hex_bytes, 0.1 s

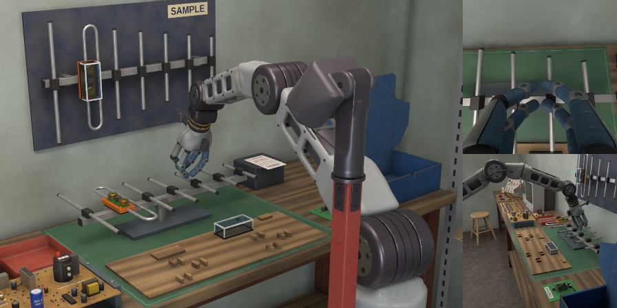R -126 670 1930, -26 91 33, 78 0 62, 3, tips 18 -10 147, 18 9 147, -18 10 147, -18 -9 147. Base. Camera 806, 0 31 95, 100 0 0

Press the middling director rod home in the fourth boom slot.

7F184A827800800800F98800800800800800800800800800800800800800800800
